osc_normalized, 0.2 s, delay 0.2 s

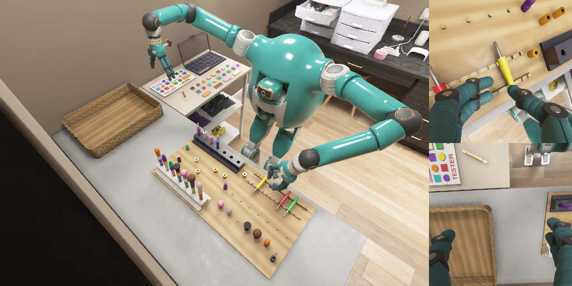R 416 -460 314, 0 0 -100, 0 100 0, 126, tips 0 -75 146, 12 74 147, -12 74 147. L 445 247 83, 12 -40 -91, -43 -85 31, 20, tips 0 19 145, 12 -18 147, -12 -18 147. Base. Camera 982 425 955, -47 -45 -76, -67 74 -2

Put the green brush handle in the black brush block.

[0.000, 0.000, 0.000, 0.000, 0.000, 0.000, -1.00, 0.000, 0.000, 0.000, 0.000, 0.000, 0.000, 0.000, 0.000, 0.000, 0.013, 0.145, -0.009, 0.169, 0.104, 0.125, 0.69, 0.000, 0.000, 0.000, 0.000, 0.000, 0.000, 0.000, 0.000, 0.000, 0.000, 0.000, 0.000]
